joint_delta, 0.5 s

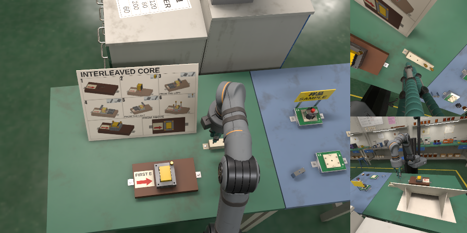R joints 61 -8 20 85 -27 89 -109, 354 -431 930, 0 -1 -100, 50 -87 1, 10. Torso joints 613. Base. Camera 211 92 2088, 23 -38 -89, -79 -61 5

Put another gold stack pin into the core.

R406430428584489501663490
